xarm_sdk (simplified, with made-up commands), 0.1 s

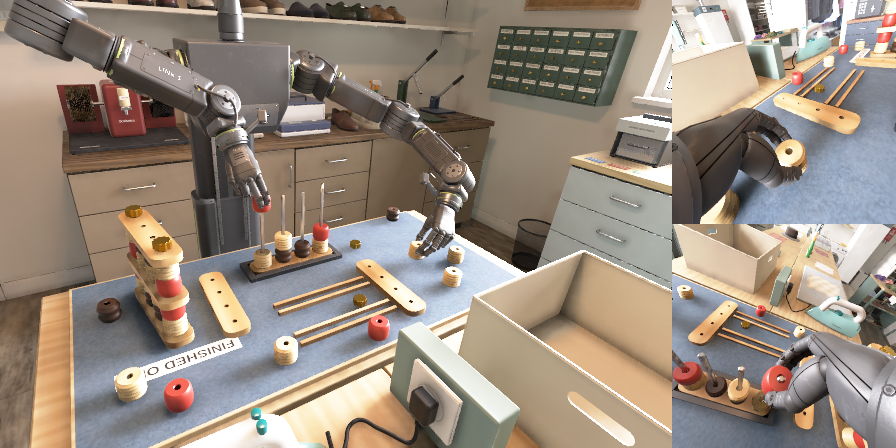R 433 -75 198, -8 32 -94, 98 -17 -14, 31, tips 13 14 104, 20 58 105, 6 59 105, -8 36 47, -19 35 42. L 566 278 58, -25 -43 -87, -87 49 0, 31, tips 13 -16 104, 20 -61 105, 5 -60 105, -8 -34 53, -17 -33 48. Base. Camera 1161 -347 526, -75 48 -45, 51 86 5
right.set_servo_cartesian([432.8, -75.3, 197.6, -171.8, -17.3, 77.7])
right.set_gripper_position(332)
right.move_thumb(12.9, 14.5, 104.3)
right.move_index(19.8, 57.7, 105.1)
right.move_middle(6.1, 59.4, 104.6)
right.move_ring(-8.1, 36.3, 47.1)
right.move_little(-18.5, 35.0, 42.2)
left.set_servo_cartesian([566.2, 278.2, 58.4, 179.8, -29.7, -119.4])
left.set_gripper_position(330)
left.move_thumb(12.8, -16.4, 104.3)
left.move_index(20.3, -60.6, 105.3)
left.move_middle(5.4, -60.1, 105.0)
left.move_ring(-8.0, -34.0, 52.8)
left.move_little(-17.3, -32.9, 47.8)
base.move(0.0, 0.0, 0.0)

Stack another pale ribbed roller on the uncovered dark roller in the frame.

right.set_servo_cartesian([432.5, -75.4, 133.5, -172.0, -17.4, 77.7])
right.set_gripper_position(172)
right.move_thumb(14.7, 35.8, 99.3)
right.move_index(18.3, 47.3, 102.1)
right.move_middle(5.6, 48.4, 100.6)
right.move_ring(-8.2, 36.4, 47.0)
right.move_little(-18.3, 35.1, 42.1)
left.set_servo_cartesian([566.4, 278.4, 98.5, 179.8, -29.8, -119.4])
left.set_gripper_position(173)
left.move_thumb(14.8, -38.3, 98.3)
left.move_index(19.0, -49.8, 102.7)
left.move_middle(4.7, -49.5, 101.3)
left.move_ring(-8.0, -34.1, 51.2)
left.move_little(-16.6, -32.9, 46.6)
base.move(0.1, 0.1, 0.0)
